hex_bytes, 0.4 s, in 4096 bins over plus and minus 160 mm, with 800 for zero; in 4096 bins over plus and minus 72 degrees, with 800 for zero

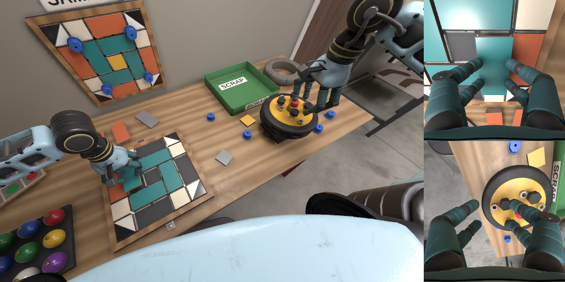R 278 313 332, -1 100 0, -25 -1 97, 42, tips 19 -29 131, 19 29 131, -19 29 131, -19 -29 131. L -273 467 179, 0 100 0, -88 0 -48, 32, tips 18 24 130, 19 -24 131, -19 -24 131, -19 24 131. Base. Head -14 57. Camera 533, 0 84 54, 100 0 0

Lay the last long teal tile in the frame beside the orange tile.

8008008008008008009F38008008008008008008008008008008008007FE7FC906800800800D90800800800800800800800800800800800800800800800800800
